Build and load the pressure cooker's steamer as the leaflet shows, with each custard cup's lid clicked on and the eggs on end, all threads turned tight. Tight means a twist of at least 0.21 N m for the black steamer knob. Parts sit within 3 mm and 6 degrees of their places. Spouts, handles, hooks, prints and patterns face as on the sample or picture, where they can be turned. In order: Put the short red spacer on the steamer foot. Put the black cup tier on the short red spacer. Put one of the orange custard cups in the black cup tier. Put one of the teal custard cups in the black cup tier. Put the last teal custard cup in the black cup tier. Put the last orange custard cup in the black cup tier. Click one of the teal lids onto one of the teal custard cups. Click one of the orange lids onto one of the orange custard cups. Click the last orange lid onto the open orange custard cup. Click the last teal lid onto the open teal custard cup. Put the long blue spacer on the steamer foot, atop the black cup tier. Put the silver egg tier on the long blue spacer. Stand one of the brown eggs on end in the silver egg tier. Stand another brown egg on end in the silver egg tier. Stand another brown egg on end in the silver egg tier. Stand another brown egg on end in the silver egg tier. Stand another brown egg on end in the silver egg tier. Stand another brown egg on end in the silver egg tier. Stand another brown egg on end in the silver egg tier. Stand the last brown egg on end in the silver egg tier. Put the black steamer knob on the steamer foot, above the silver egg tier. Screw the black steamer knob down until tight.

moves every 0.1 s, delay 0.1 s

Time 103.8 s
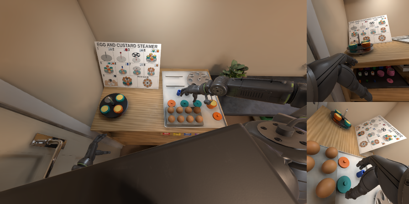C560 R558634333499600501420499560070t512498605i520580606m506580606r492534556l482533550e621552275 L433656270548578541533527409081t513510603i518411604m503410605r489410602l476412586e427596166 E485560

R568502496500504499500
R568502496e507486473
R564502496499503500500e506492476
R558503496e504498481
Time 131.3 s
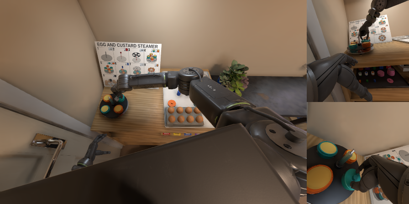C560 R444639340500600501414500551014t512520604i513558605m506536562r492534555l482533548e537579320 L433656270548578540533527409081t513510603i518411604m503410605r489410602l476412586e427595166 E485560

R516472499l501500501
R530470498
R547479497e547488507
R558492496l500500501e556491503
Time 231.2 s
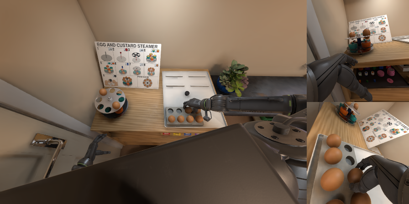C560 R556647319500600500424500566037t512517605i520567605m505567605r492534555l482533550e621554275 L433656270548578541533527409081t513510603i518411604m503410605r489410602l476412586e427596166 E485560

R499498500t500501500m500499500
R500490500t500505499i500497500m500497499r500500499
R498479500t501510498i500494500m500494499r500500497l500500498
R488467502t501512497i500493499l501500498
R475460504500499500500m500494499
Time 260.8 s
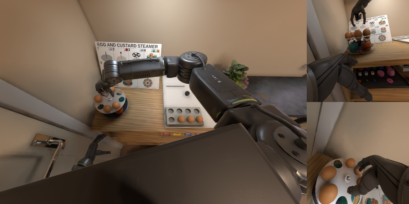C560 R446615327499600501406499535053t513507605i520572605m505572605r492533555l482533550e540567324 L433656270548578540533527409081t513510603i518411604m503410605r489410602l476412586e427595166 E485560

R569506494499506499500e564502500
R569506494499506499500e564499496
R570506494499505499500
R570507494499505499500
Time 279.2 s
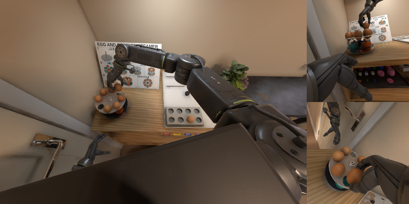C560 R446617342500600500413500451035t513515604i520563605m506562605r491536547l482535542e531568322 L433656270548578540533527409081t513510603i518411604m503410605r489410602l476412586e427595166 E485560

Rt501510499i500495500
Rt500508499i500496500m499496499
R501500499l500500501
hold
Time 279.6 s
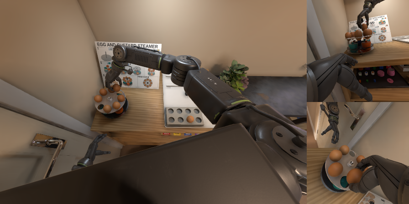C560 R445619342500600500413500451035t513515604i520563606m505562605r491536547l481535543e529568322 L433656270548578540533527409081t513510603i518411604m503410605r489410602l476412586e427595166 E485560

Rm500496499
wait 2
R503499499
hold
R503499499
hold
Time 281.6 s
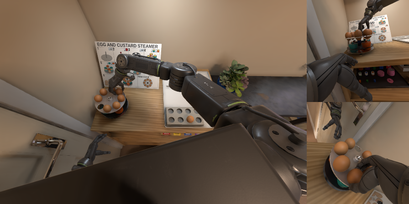C560 R445629343500600500413500451037t513514605i520564605m505563605r491536547l481535543e528574319 L433656270548578540533527409081t513510603i518411604m503410605r489410602l476412586e427595166 E485560

Rt500499500i500502500m500502500
Rt500498500i500503500m500503500
Rt500495500i500506500m500505500r500499501l500500501
Rt500494500m500506500r501498503
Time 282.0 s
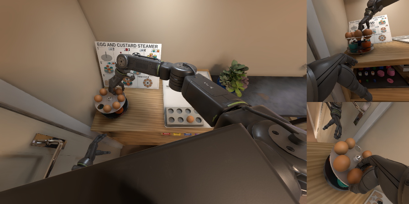C560 R445630343500600500413500451041t513512605i520567605m505566605r491536547l481535543e528574319 L433656270548578540533527409081t513510603i518411604m503410605r489410602l476412586e427595166 E485560

Rt500496500r500499505l501499503
Rl501498505
Rr500500502
Rr500500502l500499502
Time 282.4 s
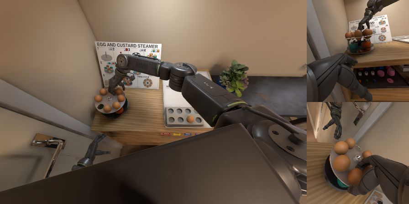C560 R445630343500600500413500451051t512508605i520571605m505571605r491534552l482534547e528574319 L433656270548578540533527409081t513510603i518411604m503410605r489410602l476412586e427595166 E485560

R501497499l500500501
R501489499r500500502e502492503
R503477499t500499500i500501500m500501500r500500502l501500501
R511464496500501500500
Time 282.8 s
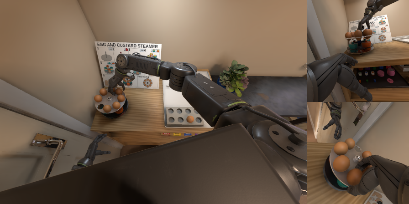C560 R446626343500600500413500452051t512507605i520571605m505571605r491534554l482533549e529572320 L433656270548578540533527409081t513510603i518411604m503410605r489410602l476412586e427595166 E485560

R521458492500503500500r500500501
R539469487500505500500
R554486481500507500500e568495508
R564501478499508500500e574499502
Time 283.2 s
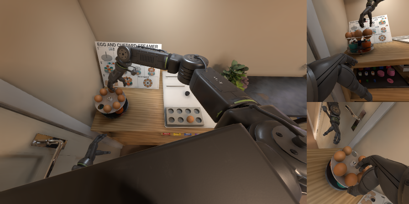C560 R456616339500600501410500456052t512507605i520572605m505572605r491534555l482533550e545568325 L433656270549577540533527409081t513510603i518411604m503410605r489410602l476412586e427595166 E485560

R567508476499509500500e574501495
R567511476499509500500e573502488 Le504502500
R566512475499509500500e570501482
R566512475499509500500
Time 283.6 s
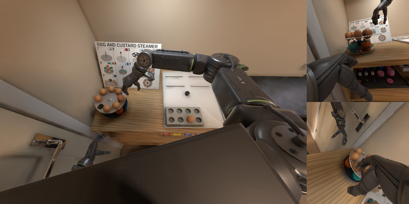C560 R476618332500600501406500465052t512507605i520572605m505572605r491534555l482533550e571568321 L433656270548578540533527409081t513510603i518411604m503410605r489410602l476412586e428596165 E485560

R566513476499509499500
R566513476499508499500
R566513476499508499500
R566512476499509500500
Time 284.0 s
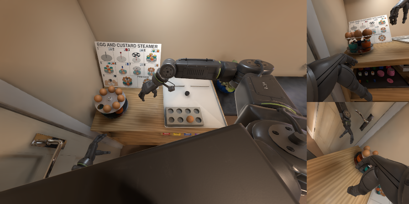C560 R499622324500600501403500475052t512507605i520572605m505572605r491534555l482533550e593567310 L433656270548578540533527409081t513510603i518411604m503410605r489410602l476412586e428596166 E485560

R566512476499509499500
R566512476499509499500
R566513476499509499500
R566513476500509500500
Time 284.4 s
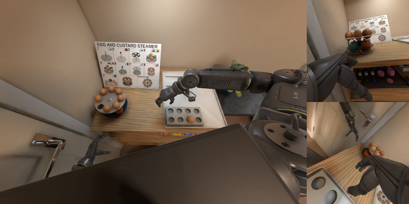C560 R524627315500600500401500487052t512507605i520572605m505572605r491534555l482533550e612562292 L433656270548578540533527409081t513510603i518411604m503410605r489410602l476412586e428596166 E485560

R565512476500508500500
R561512477500508499500
R555512480499507499500
R544512484499506499500
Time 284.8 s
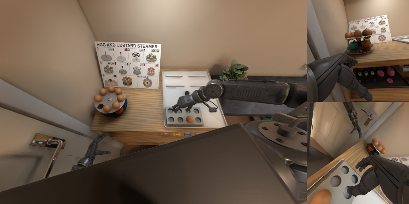C560 R543631308500600501400500496052t512507605i520572605m505572605r491534555l482533550e622552274 L433656270548578541533527409081t513510603i518411604m503410605r489410602l476412586e427596166 E485560

R533512488499505499500
R520510493
R511509496
hold
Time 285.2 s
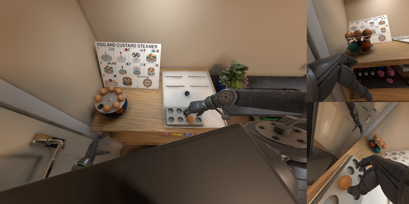C560 R554635304500600500400500502052t512507605i520572605m505572605r491534555l482533550e623548269 L433656270548578541533527409081t513510603i518411604m503410605r489410602l476412586e427596166 E485560

R501502500500500500500
hold
hold
R500500499
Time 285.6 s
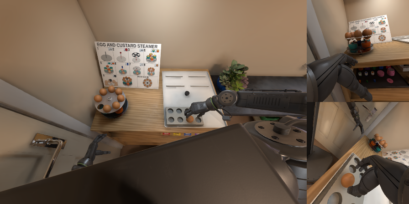C560 R555636304500600500400500502052t512507605i520572605m505572605r491534555l482533550e623548269 L433656270548578541533527409081t513510603i518411604m503410605r489410602l476412586e427596166 E485560

hold
R500502499
R500509500
R500518500
R500524500
R499525500t500503500i500497500m500497500
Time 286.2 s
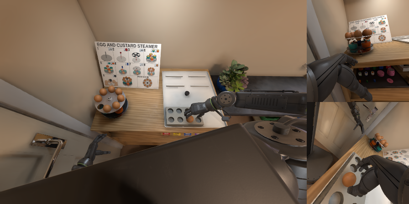C560 R555640304500600500400500502052t512507605i520572605m505572605r491534555l482533550e623550271 L433656270548578541533527409081t513510603i518411604m503410605r489410602l476412586e428596166 E485560

R499520500t500505500i500495500m500495500
R500513499
R500506500t500504500i500495500m500495500
Rt500504500i500495500m500495500
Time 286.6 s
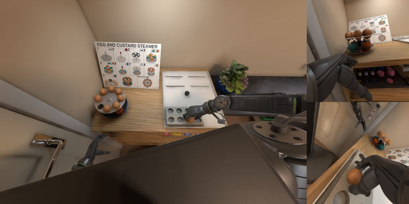C560 R555647304500600500400500502043t513511605i520567605m505567605r491534555l482533550e622553274 L433656270548578540533527409081t513510603i518411604m503410605r489410602l476412586e427596166 E485560

Rt500504500i500499500m501500500
Rt500504500m500501500
Rt500504500m500501500
Rt500504500
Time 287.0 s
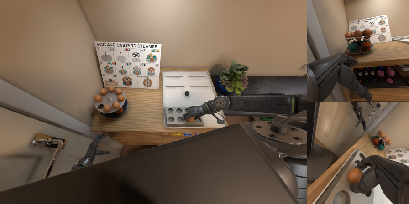C560 R556647304500600500400500502038t513516605i521566606m505567605r491534555l482533550e622553274 L433656270548578541533527409081t513510603i518411604m503410605r489410602l476412586e428596166 E485560

Rt500505500
Rt500502500i499498500m500498500
Rt500506498i499495499m500496499r500500499l500500499
R498500500t501510498i499493499m500494499r500500497l500500498
R497501500t501511497
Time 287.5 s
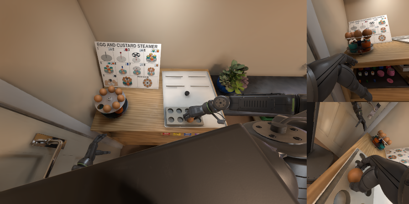C560 R555647304500600500400500502035t513518604i520565605m505565605r491534553l482533548e622553274 L433656270548578541533527409081t513510603i518411604m503410605r489410602l476412586e428596166 E485560

Rt501512498m500494499r500500498l501500498
Rm500495499r500500498l501500498
Rr500500498
R499500500m500496499r500500498l500500498
hold
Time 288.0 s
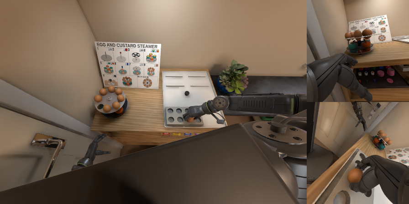C560 R555647304500600500400500502035t513517605i520564605m505564605r492534550l482533545e621553274 L433656270548578541533527409081t513510603i518411604m503410605r489410602l476412586e427596166 E485560

R499494500r500500498l500500498
R499485500
R491473503
R478465510500499500500
R463462516500497500500m500495499r500501499l500501499
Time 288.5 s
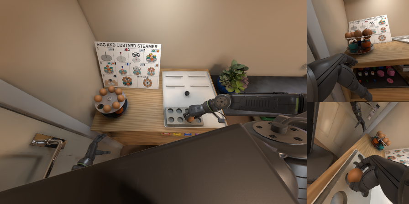C560 R553641305500600500400500502035t513518605i520565605m505565605r492534549l482533544e622551272 L433656270548578541533527409081t513510603i518411604m503410605r489410602l476412586e427596166 E485560

R452464521500496500500
R444468522500496500500
R440471521501496500500e477520545
R438474518501496500500e472518549
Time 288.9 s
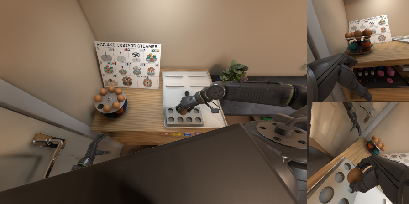C560 R537629312501600500400501497035t513518605i520565605m505565605r492535548l482534543e617557283 L433656270548578541533527409081t513510603i518411604m503410605r489410602l476412586e427596166 E485560

R437476515501495500500t500512497i500494499r500501499l500501500e465516552
R436479511500495500500
R434481508500495501500
R433483505500495501500
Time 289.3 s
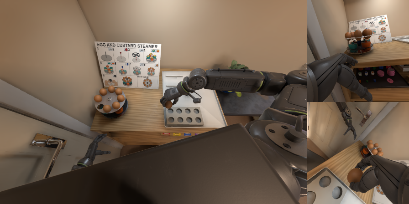C560 R512620318501600500400501490035t512518604i521565605m505565605r492535547l482535543e604563302 L433656270548578540533527409081t513510603i518411604m503410605r489410602l476412586e428596166 E485560

R432484502501495501500
R432486500501495501500e442507540
R432487499501495501500
R433488499500495501500
